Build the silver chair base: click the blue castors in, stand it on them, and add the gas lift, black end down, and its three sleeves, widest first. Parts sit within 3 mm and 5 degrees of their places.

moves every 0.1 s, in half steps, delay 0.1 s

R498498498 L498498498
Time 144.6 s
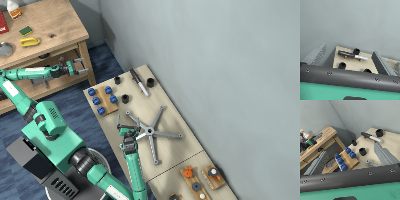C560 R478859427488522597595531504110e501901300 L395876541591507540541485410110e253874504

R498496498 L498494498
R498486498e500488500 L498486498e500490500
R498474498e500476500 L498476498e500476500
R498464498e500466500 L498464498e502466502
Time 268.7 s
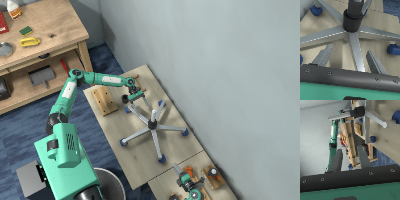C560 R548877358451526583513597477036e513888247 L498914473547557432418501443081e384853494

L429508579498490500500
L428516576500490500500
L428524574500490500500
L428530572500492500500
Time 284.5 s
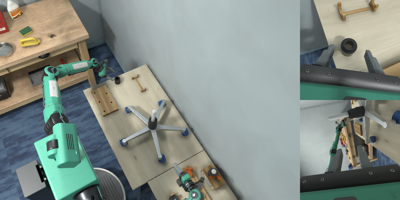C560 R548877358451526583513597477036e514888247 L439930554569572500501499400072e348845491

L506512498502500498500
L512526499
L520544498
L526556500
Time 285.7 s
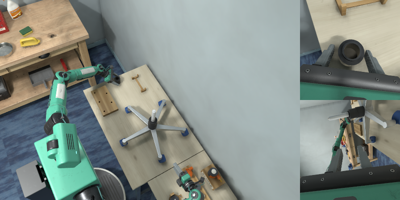C560 R548877358451526583513597477036e514888247 L448949554570572501501500400072e361858491

hold
L500496498500500500500
L500496498
hold
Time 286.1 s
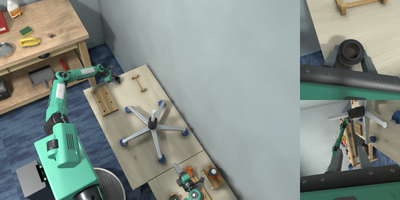C560 R548878358451526583513597477036e514888247 L448949554570572501501500400049e361858491

L498498498500500500495
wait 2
L500482498
L500462498
L498434496
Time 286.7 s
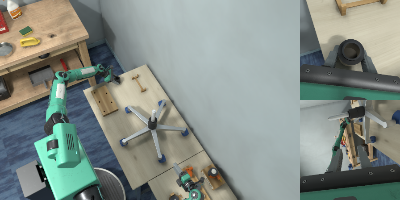C560 R548878358451526583513597477036e514888247 L448948554570572501501500400049e361858491

L501412490
L507400483500502500500
L516398473500504500500
L525404460500506500500
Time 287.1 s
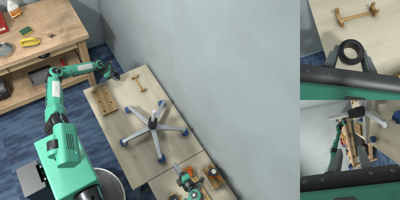C560 R548877358451526583513597477036e514888247 L449930552570572501501501400049e353847492

L532412446500508500500
L539422435498510498500e486468499
L544432427498512498500
L548438424500512500500
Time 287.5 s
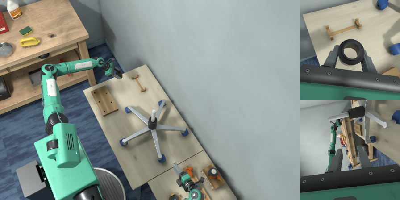C560 R548877358451526583513597477036e514888247 L456911542570572497496500400049e347838491

L549444420500510500500
L549444420500510500500
L549444420500512500500
L551446418500512500500
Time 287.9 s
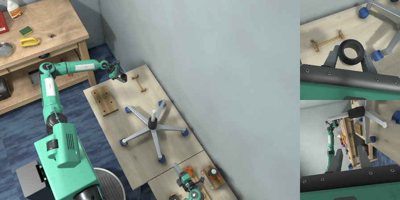C560 R548878358451526583513597477036e513888247 L467899525569572492488501401049e346836491

L551446420500512500500
L549444420498512500500
L549444420498512500500
L549446420500512500500e537494511
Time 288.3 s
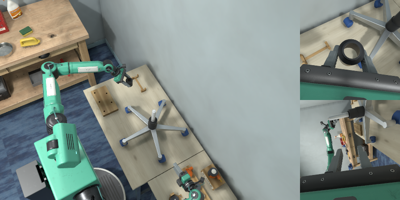C560 R548878358451526583513597477036e513888247 L478887507568572485479500402049e351835493

L549446420500510498500e543492511
L549444420500510498500e549488512
L549446420500512500500e553490512
L548444422500512500500
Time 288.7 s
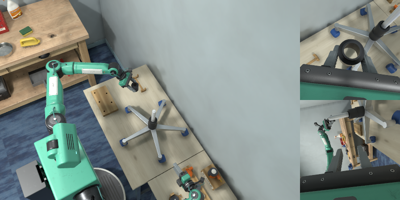C560 R548878358451526583513597477036e513888247 L490875490567572480471500404049e359833495

L548446422500512500500
L549450418500512500500
L551456416500512500500
L553466414500510500500
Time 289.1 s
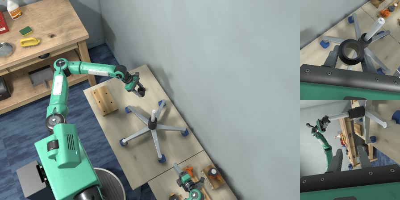C560 R548877358451526583513597477036e514889247 L501864472564572474462500407049e372831497

L553474412498510498500
L553484414498512498500
L548494422500510500500
L535500441500506500500
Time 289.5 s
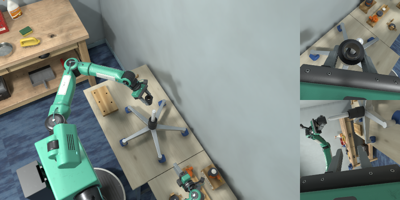C560 R548878358451526583513597477036e514889247 L513858453562572468454500411049e390829497

L519500461500504498500e539494493
L505498482
L498498496500502500500
hold
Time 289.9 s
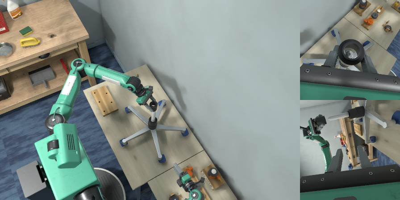C560 R549877358451526583513597478036e513888247 L519858444561572466451500413049e398828496

hold
hold
hold
L496498502
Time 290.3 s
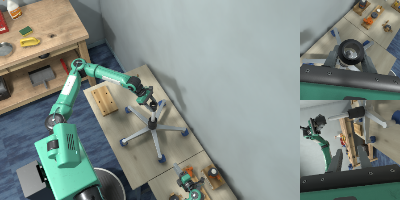C560 R549878358451526583513597477036e513888247 L519859444561572466451500413049e398828495

hold
hold
hold
L502506494
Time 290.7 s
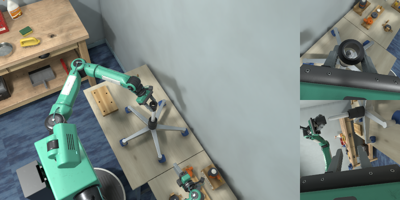C560 R548878358451526583513597477036e513888247 L519859444561572466451500413049e398828496

L507514489
L507528489
L505540492
L502546496
